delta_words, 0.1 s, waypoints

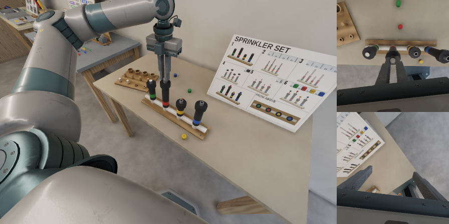R 566 154 240, 0 100 0, 9 0 -100, 128. L -17 339 490, 0 100 0, 88 0 -48, 16. Base. Camera 572, 0 77 64, 100 0 0

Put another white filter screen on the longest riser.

R left 1 tipaway 0 L right 0 tipaway 0 open 16 B499499500
